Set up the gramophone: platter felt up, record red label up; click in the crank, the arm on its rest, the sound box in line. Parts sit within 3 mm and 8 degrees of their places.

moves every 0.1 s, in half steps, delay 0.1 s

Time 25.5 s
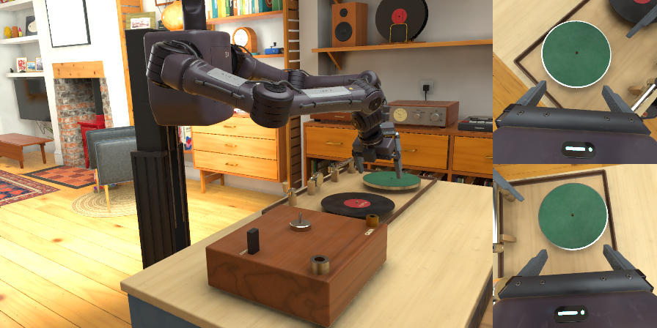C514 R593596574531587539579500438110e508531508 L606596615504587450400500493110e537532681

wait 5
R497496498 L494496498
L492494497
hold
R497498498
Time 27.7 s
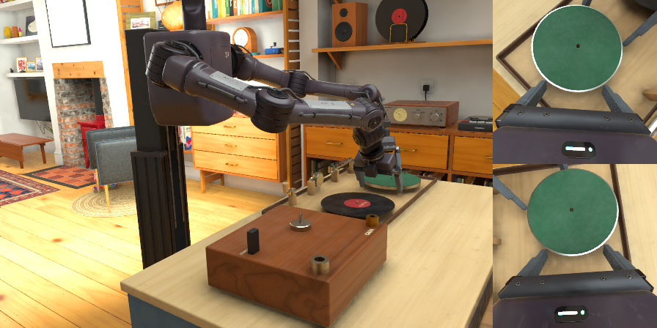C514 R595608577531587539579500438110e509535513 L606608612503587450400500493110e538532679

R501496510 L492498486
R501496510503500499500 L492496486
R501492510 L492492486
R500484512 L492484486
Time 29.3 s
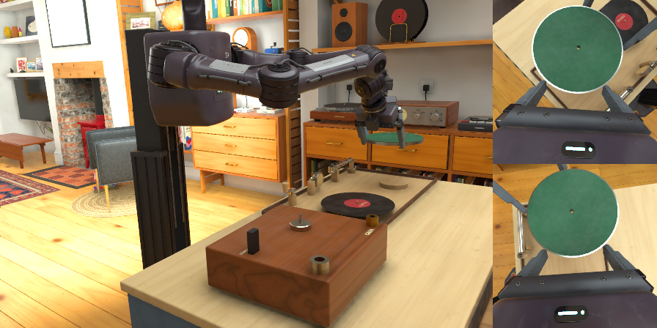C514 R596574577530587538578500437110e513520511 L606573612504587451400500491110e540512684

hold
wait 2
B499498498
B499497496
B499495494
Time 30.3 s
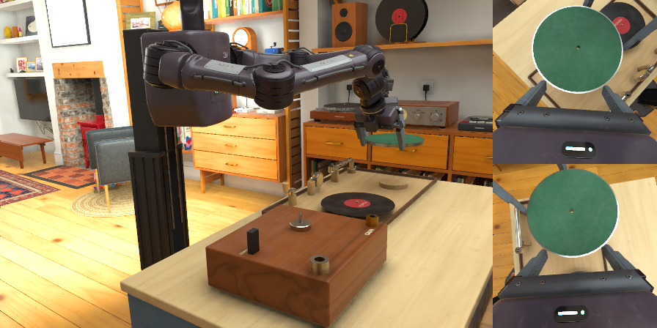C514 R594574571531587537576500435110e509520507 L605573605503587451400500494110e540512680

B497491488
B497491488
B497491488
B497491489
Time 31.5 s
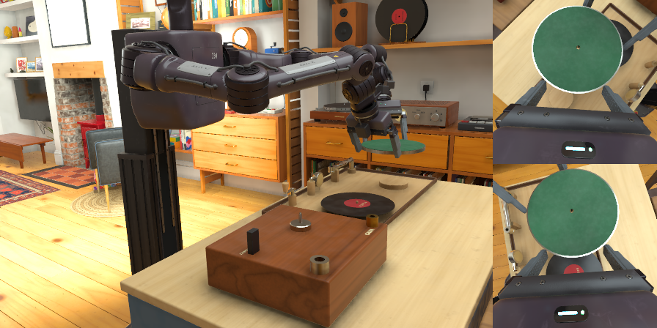C514 R584574550534587534570500429110e494520493 L599573583499587451400500502110e541512663

B499498496
B498495494
B498493492
B497492490
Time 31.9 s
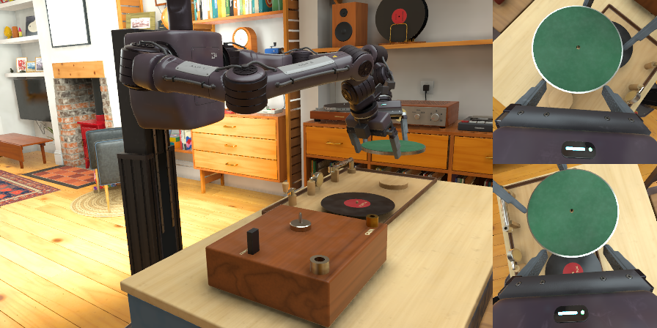C514 R584574548535588534570500428110e493520492 L598574581498587451400500503110e541512661

B497491488
B497491489
B498492490
B498493492
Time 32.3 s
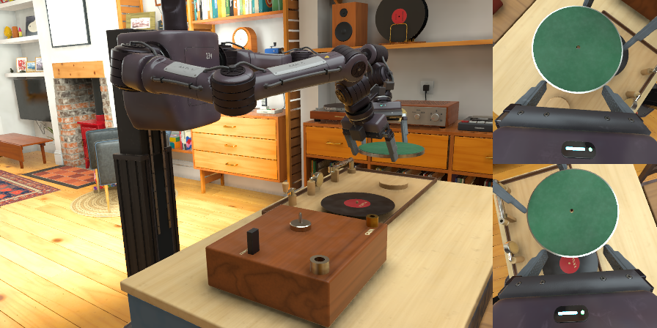C514 R579573539536587533567500426110e487520487 L595573572497587451400500507110e541512654

B498495494
B499498496
hold
hold
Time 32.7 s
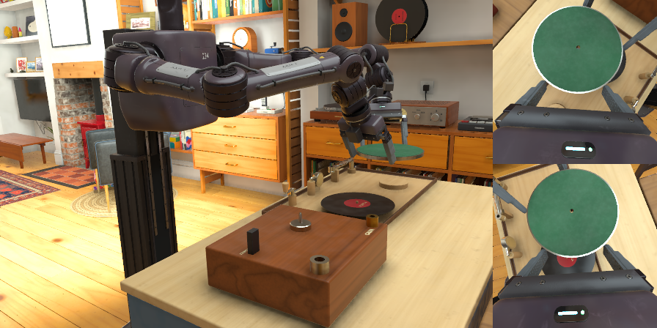C514 R577574535537587532566500425110e483520484 L593573567496587451400500509110e540512650

L490496489
hold
hold
R493492500 L481494478
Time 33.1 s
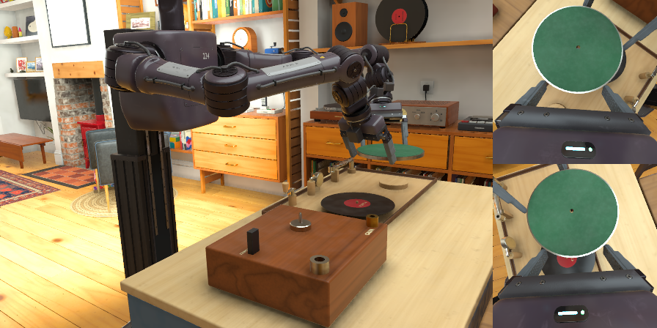C514 R577574535536587532566500425110e483520484 L593573567496587451400500509110e540512650

R485494490 L473496469
R473494476502496497500 L459498456497504501500
R462496462 L447498441
R452496449504494498500 L437498427497502501500
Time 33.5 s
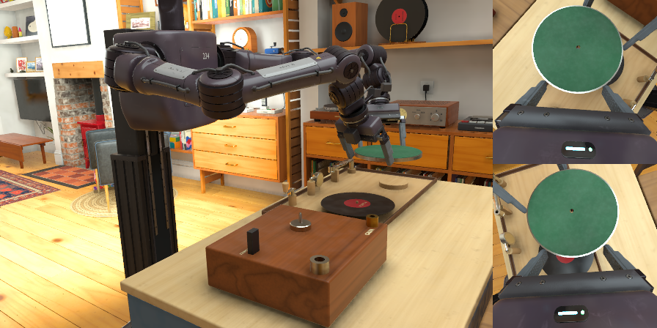C514 R573574531536588532566500425110e480521480 L590574563496587451400500508110e540513650

R446498440 L430498420
R442498438503494495500 L427498416497504501500
R442498438e440498446 L427500416497504501500
R442498438504494498500e439490450 L427500416496502500500
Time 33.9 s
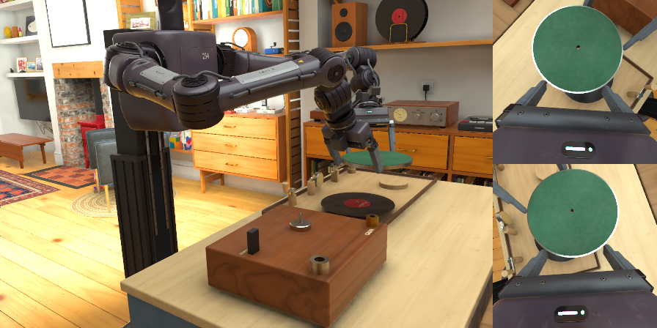C514 R562575516536587533568500426110e468524467 L578574548497587452400500506110e542515646

R442498438 L427498416
R442498438502494497500e439490462 L428496419497504501500
R442498438502494497500e438478463 L426496418497502501500
R442496438501494498500e438486471 L426496418
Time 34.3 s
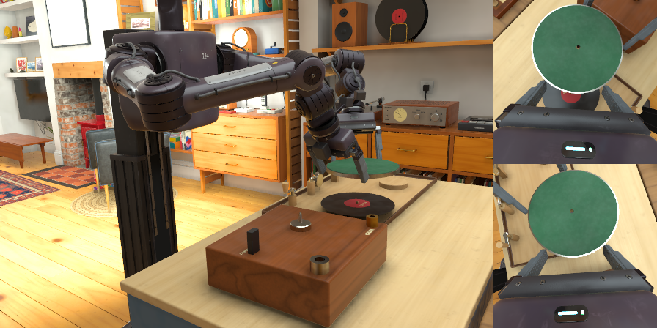C514 R549575500536587534569500428110e453522457 L564575533498587451400500504110e544518637

R441494439504494498500e439494476 L428496419496502502500
R444494439504492498500 L429494417
R444496439 L429494417496502500500
R443496440501492498500 L428494419496502500500
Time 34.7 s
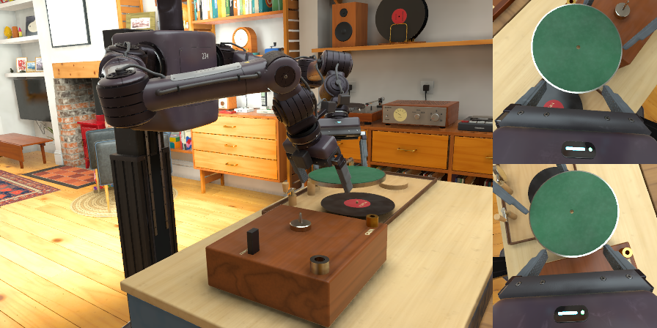C514 R536575483535587535571500429110e439519450 L551576517499588452400500502110e545519624

R440498438501492498500 L427494421497502501500
R439498428 L438498430
R442498428500496500500 L438498433498498499500
R444500432500496500500e463478495 L440500434
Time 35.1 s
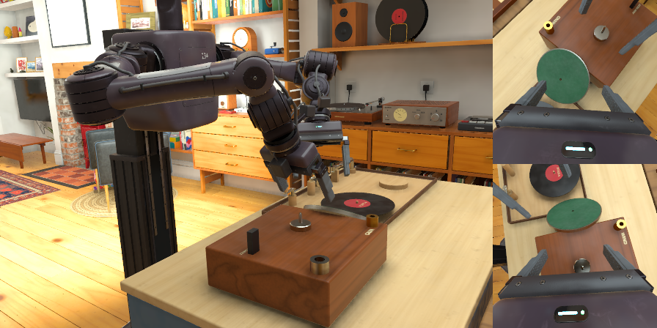C514 R524575469534586537573500432110e426517448 L536575499500587451400500501110e543520607

R447500438500496500500e465480499 L444500439499498502500
R453504447e474488500 L452504449
R462510459 L460508458498498499500
R473512471 L473512471
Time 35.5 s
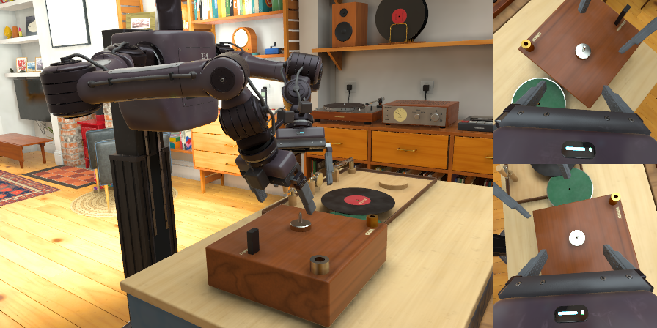C514 R512576454534586538575500434110e417513447 L524576485500587451400500499110e538520592

R481512481 L483512482
R488510490 L488510490
R492508495 L490508494500500500500
R493506496 L492506497
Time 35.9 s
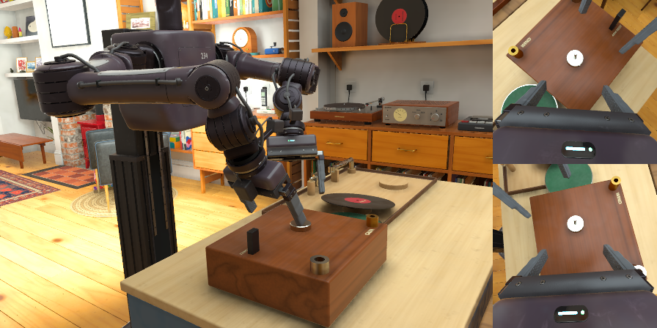C514 R508579449533586538575500434110e414513447 L519579480501587450400500499110e535521587

R494504498 L496504500
hold
L499498502
hold
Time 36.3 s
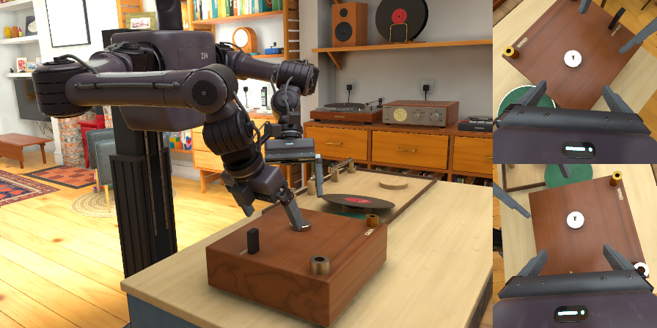C514 R507580448533586538575500434110e414513447 L518580479501587450400500499110e535521586

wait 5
R501498503500498500500
R501498506 L501498506
R501498506
L501498506
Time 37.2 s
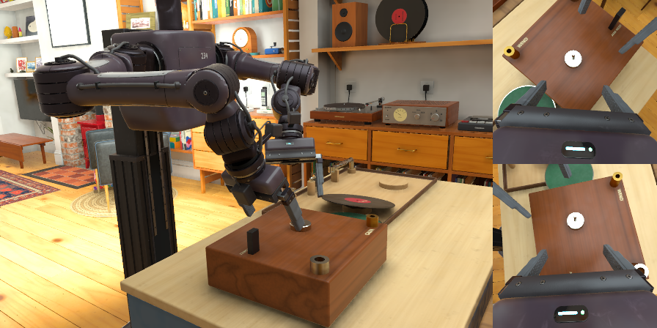C514 R507580448533586538575500434110e415513447 L519580479501587450400500499110e535521586

hold
hold
R501498503 L501500503
R503498502 L503500502
R506500502 L506502502
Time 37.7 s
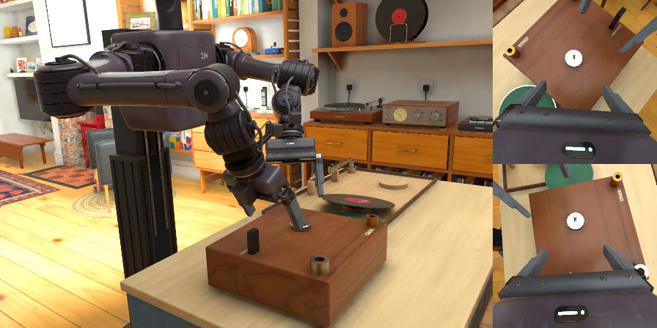C514 R507580448533586538575500434110e415513447 L519580479501587450400500499110e535521586

R508502503 L506502502
R503506502 L503504502
R499508502 L501508503
R498510503 L498512503
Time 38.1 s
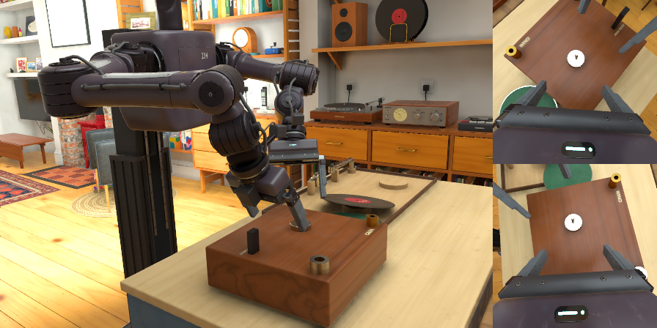C514 R509581448533586538575500434110e416513447 L520581479501587450400500499110e535522586

R498512503 L498514503
R500514504 L501514503
R501516503 L501514503
R499514502 L501514503
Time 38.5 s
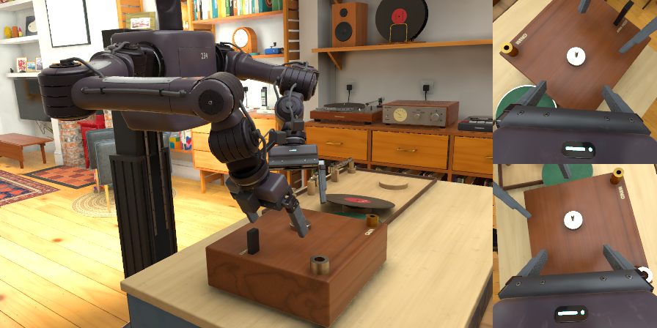C514 R509584448533586538575500434110e416514447 L520584479501587450400500499110e535523586

R498514503 L498514503
R498514503 L498514503
R498514503 L498514503
R501510503 L501510503
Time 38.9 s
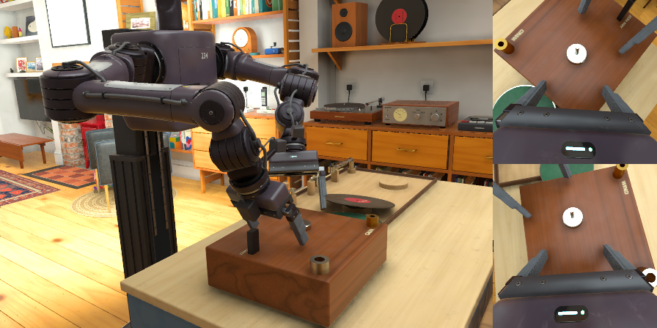C514 R509588448533586538575500434110e417515448 L520588479501587450400500499110e534525587

R501506503 L499506502
L499504502
hold
hold
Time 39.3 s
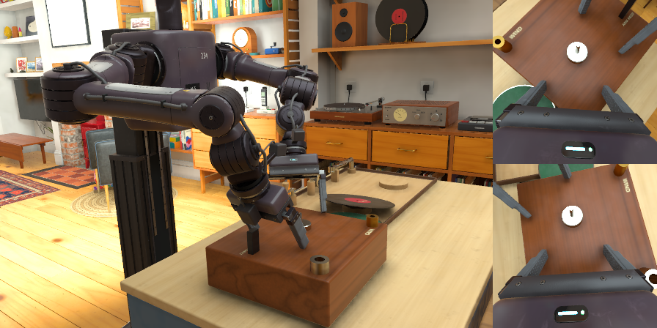C514 R509589448533586538575500434110e417516448 L520589479501587450400500499110e534525587

R498496503 L498496503
R498488503 L498488503
R499472502 L499472502
R500458504 L498458503
R497448505 L498450503
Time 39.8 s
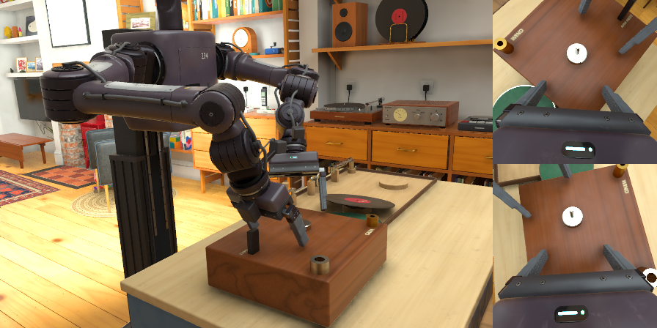C514 R509587447533586538575500434110e417515448 L520587479501587450400500499110e534524587

R498444503 L500446504
R499450502e506478499 L499448502
R501456503e507472497 L499456502
R499468502e507478497 L498470503
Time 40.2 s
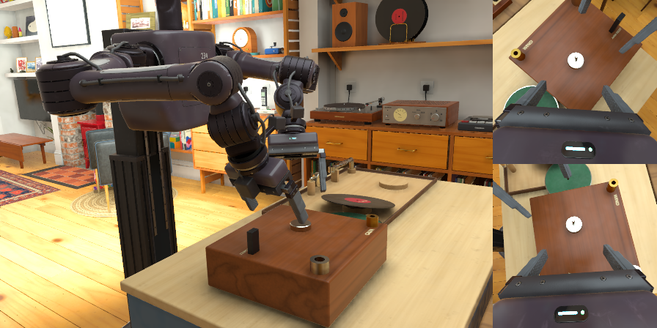C514 R509576448533586538575500434110e416511447 L520576479501587450400500499110e535519586

R498480503 L499480502
R500490504 L499488502
hold
R499498502
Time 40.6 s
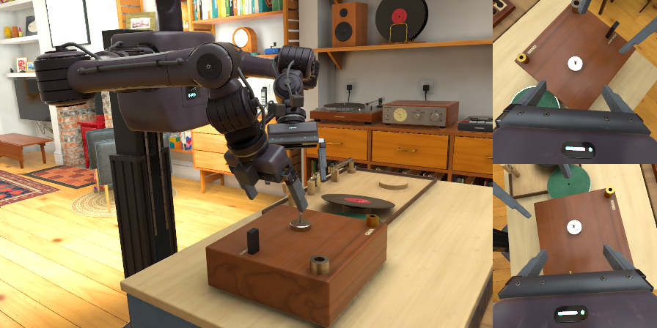C514 R509571448533586538575500434110e416508447 L520571479501587450400500499110e535517585

hold
hold
B499504494
B498510482
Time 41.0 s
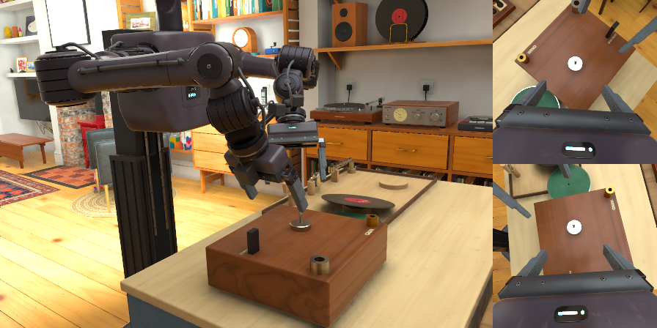C514 R509571448533586538575500434110e416508447 L520571479501587450400500499110e535517585

B498517469
B497523458
B496528448
B496533440
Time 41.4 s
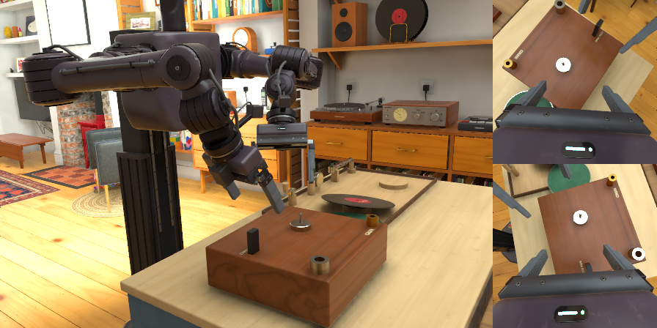C514 R497571448537586535568500427110e407508455 L512571477495587450400500509110e538517583

B496536433
B496539428
B496540426
B496540426
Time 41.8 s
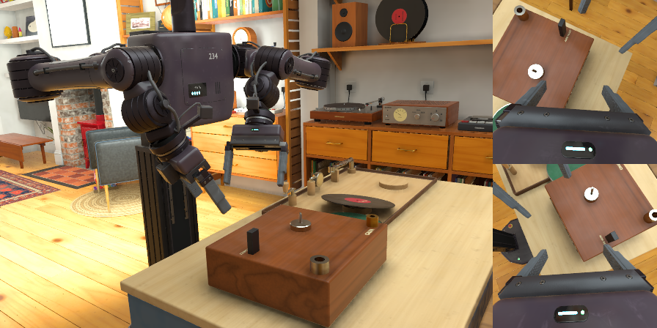C514 R474571452543586526551500414110e388508477 L494571478485587453405500530110e542517576

B496539428
B496537432
B496533439
B496528447
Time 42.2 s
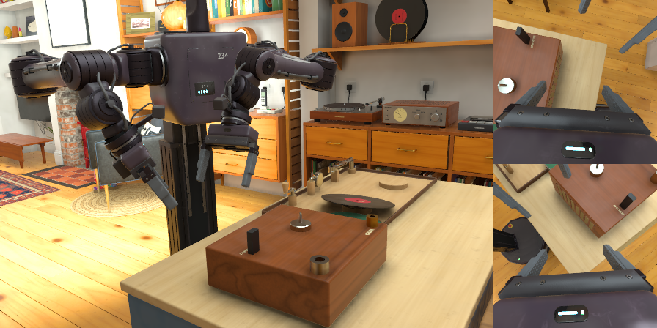C514 R452571461548586516531500405110e373508505 L478571482475587457414500550110e545517567

B497523457
B498517468
B498510480
hold
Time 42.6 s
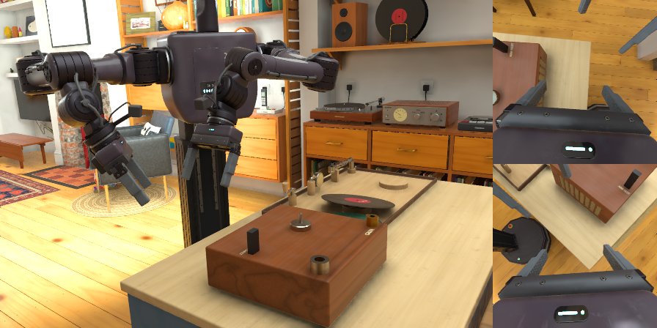C514 R440571468550586510519500402110e367508524 L469571486470587460420500560110e546517561

hold
hold
hold
hold
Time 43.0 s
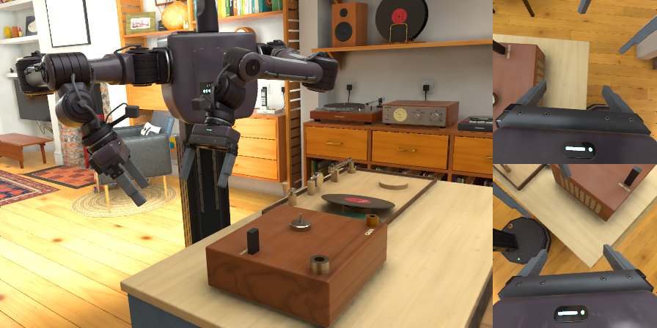C514 R440571468550586510519500402110e366508525 L468571486470587460421500561110e546517560

R511498509500502500500 L515498507
R522498514500506500500 L529500506502500501500
R537500521499512502500 L552502507503498502500
R551502528499516502491 L572504510504498505500
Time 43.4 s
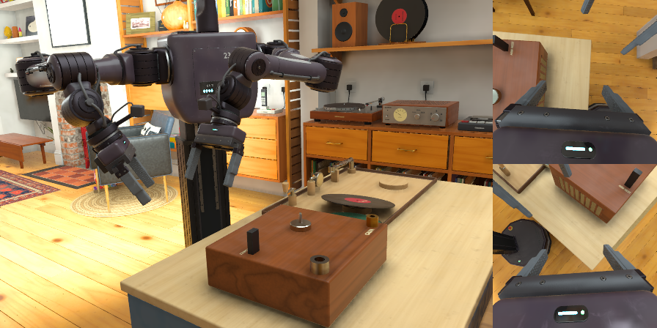C514 R443571470550586508515500401110e366509526 L472572486470587461420499561110e548517561

R565502536499520502500 L590506512506498506500
R575502542499524502475 L603506513507498504500
R580502546499524502500 L607506513507498504500
R582504549499524502462 L605506514506498506500
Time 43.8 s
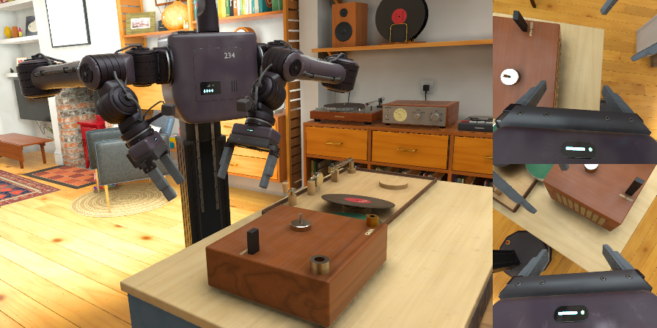C514 R458572478549587500499500400100e366510526 L493573488467587464419494559110e561519569

R586506552502524501500 L606508512507496507500
R588506555502524501487 L606508512507496507500
R590506557499524502500e557510462 L604506511507496504500
R590508557499524502500e569504458 L600506514507498504500
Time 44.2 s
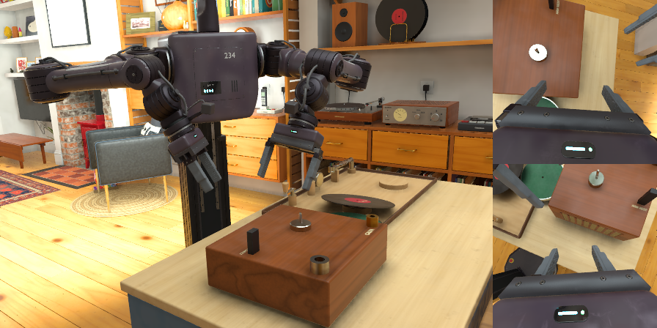C514 R477574489547588491481500402066e373513521 L516575491464587468418487556110e572519579

R591510555502522501500e583508458 L594506512506498506500e525482525
R591510555502522501500 L588508510506496506500e519478519
R591512555499522502500 L582508509505496503500
R590518552499522502500 L576512510505498503500
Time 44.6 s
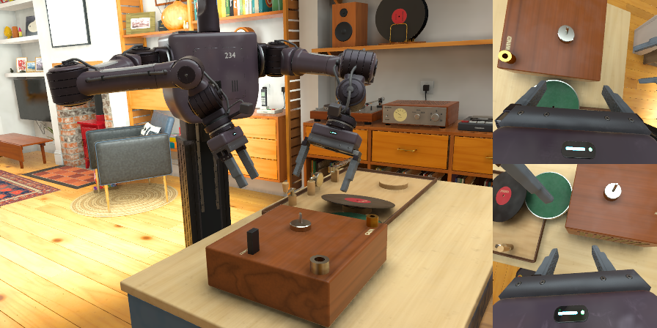C514 R497576501544589484464500407066e390514512 L537577493461587471418481554110e578516585

R587520550502520501500 L572512510505498503500
R583524548502518501500 L567516509503498502500
R576532541500516500500 L558524508503500502500
R567540533499512502500 L550532508
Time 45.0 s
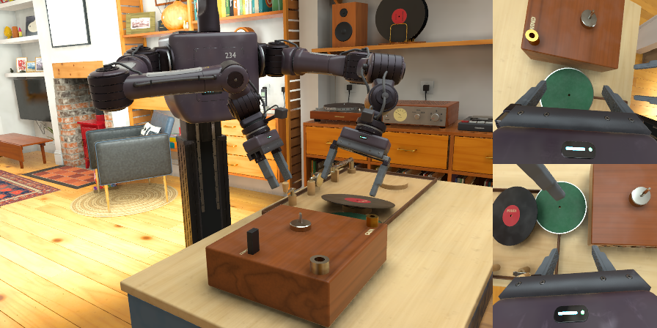C514 R517582511540589478451500413066e415517508 L553581494459587474418477552110e579515587

R552544523500506500500 L537540505502498501500
R540546516 L526542504500498500500
R528542508 L516538505
R519532507 L511528502
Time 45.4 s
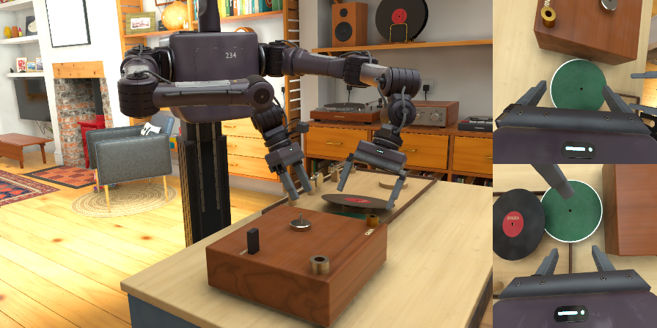C514 R529592516538589476447500415066e430522510 L561590495458587474418476551110e578517586

R513520506 L506518502
R507512504 L502512504
R501506503
L499500502
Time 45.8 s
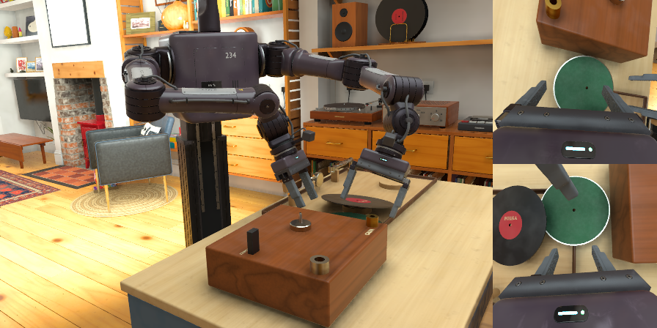C514 R531597517538589476447500415066e434525511 L563594495458587474418476552110e578519585

hold
hold
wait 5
R496500500 L493498503
R494500498 L492498502
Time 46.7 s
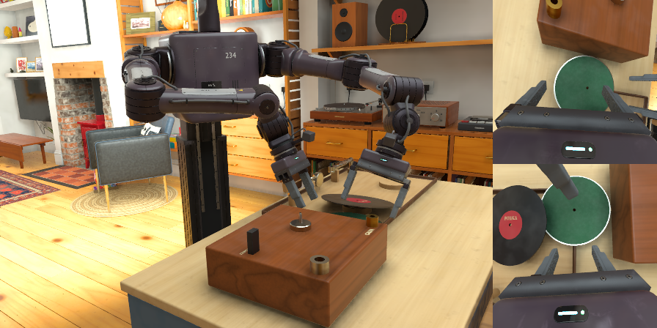C514 R531597517538589476447500415066e434525511 L563594495458587474418476551110e577519585

hold
hold
hold
R497508501 L496508502
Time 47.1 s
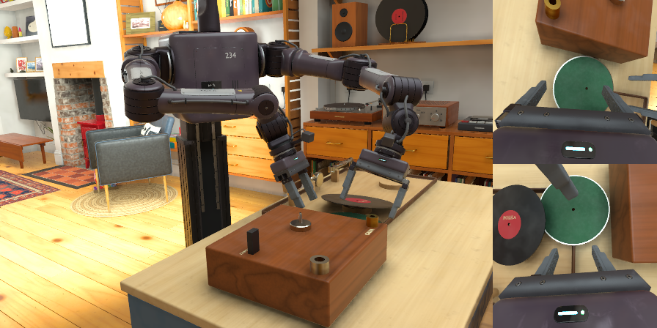C514 R531597516538589476447500415066e433525511 L563594495458587474418476551110e578519585

R496520500 L494522501
R495532497 L494534501
R496538495 L494538501
R497538498 L494536501
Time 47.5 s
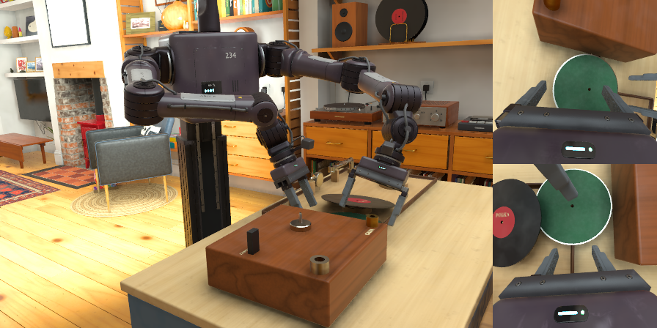C514 R531603516538589476447500415066e433527512 L562600495458587474418476551110e576521585

R497530501 L493530503
R500520500 L495522504
R503514499 L492512505
R507506497 L489504507
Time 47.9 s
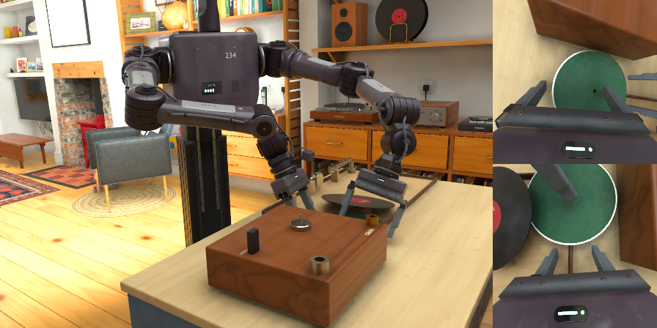C514 R531609515538589476447500415066e433530513 L562606495458587474418476551110e575524584

R509500494 L486500510
R509496494 L486498510
R509496494 L485496509
R508498495 L486498508
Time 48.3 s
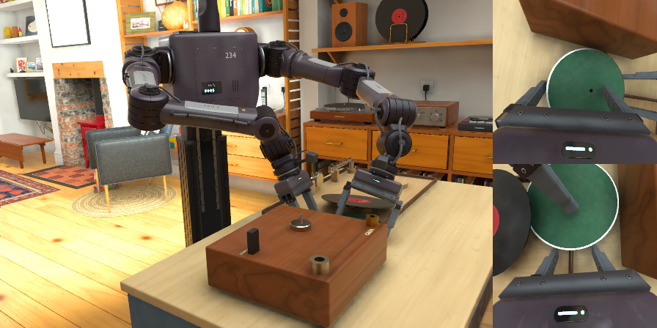C514 R533610514538589476447500415066e434531513 L559607496458587474418476551110e576525586

R509496494 L486498508
R509494494 L483496508
R509490494 L483494508
R508486495 L481492507
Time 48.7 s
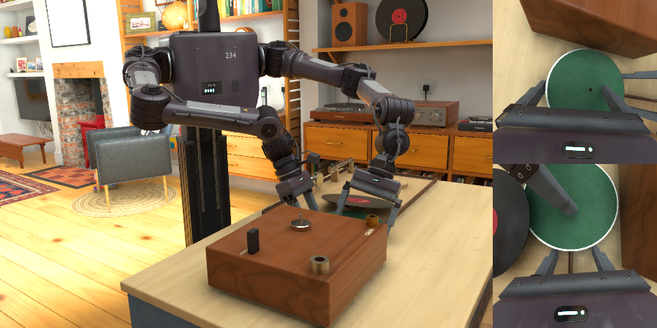C514 R533610514537590477447500415066e436530513 L560607497460588473417478551110e577525587

R508482495 L482488505
R509482496 L481486507
R508484498 L481488507
R509484496 L481492507
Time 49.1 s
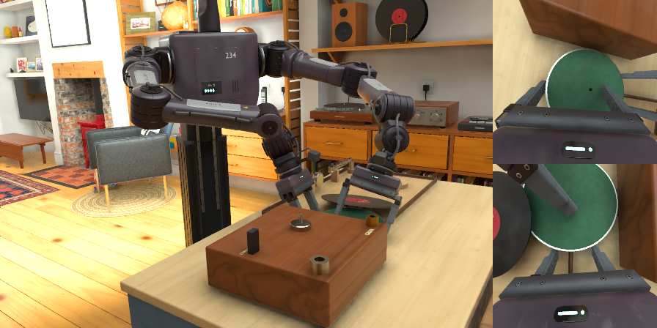C514 R533608514537590477447500415066e436530513 L560605497460588473417478551110e578525588

R508486495 L482492505
hold
hold
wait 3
R510492495495500497500 L484498507501502506500
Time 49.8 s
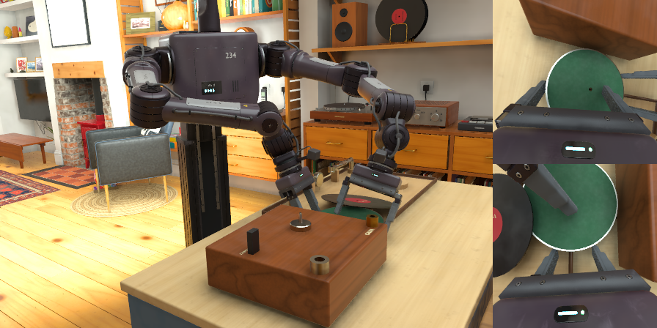C514 R533607514537590477447500415066e436529513 L560604497460588473417478551110e578524588

R513492494494500498500 L484498507498504506500
R517492492492500497500 L488498504496504507500
R519492488489500498500 L490498501493502507500
R523492486488500497500 L494498498493502507500
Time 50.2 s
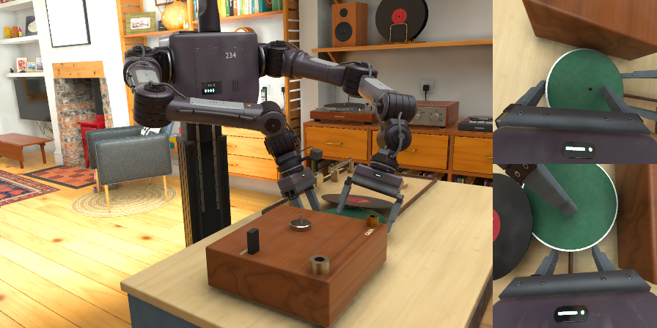C514 R534608513535590474447496415066e438529514 L561604496459586470417478552110e579525589

R527490484488500497500 L496496495491504506500
R529490480489500495500 L500494493493504503500
R532490480491500492500 L503492492494502501500
R533490478492500490500 L503492492494504501500
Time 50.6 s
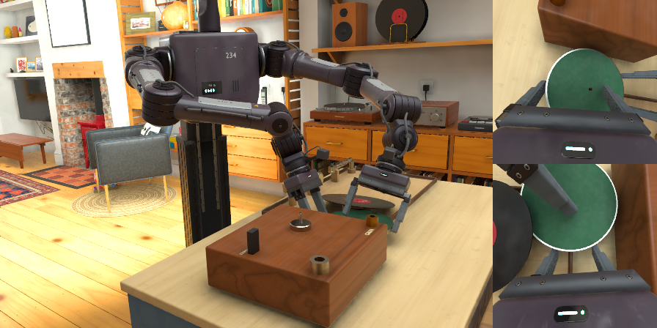C514 R538608510534588467447489416066e442528515 L565603493459584464417482553110e579525590

R533490478489500491500 L503492492496504500500
R533490478489500491500 L504492490496502500500
R534490479490500489500 L504492490496502500500
R534490479490500489500 L504492490496504500500
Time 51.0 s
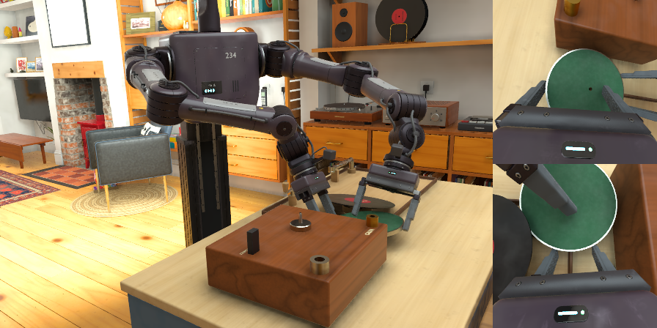C514 R544608506537585463447487416066e445528516 L570601490461583460417487554110e579524590

R532490480492500490500 L501490491494504498500
R531486481492498490500 L500488493496504500500
R528480485491498492500 L499486494497504501500
R522474488493500493500 L492480497497504501500
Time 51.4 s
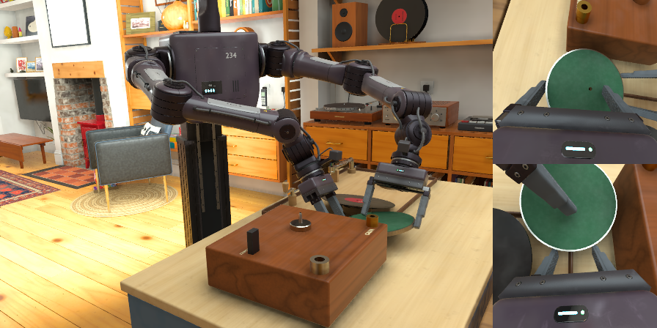C514 R549608502540582459446484417066e448528517 L575599487464582456417493555110e579523589

R517468492 L487476501
R512462496 L483472504501502503500
R508458498 L480468506
R506454502 L477466509
